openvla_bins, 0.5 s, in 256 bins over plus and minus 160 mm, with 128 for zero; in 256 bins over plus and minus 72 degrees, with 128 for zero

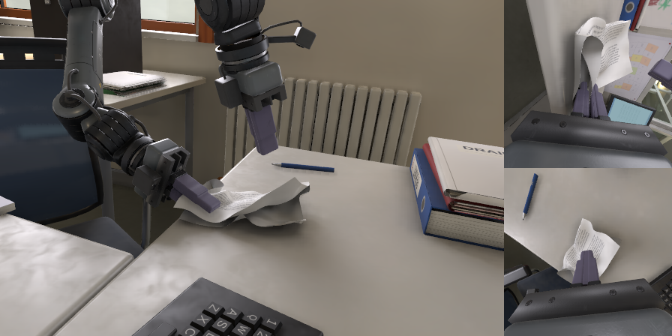R 22 -36 567, 24 84 50, 47 35 -81, 0. L -68 61 585, 80 55 -25, 39 -78 -49, 6. Base. Camera 291, 7 -93 -36

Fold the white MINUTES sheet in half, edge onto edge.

123 140 147 127 79 112 130 128 128 128 128 128 128 0 128 128 128
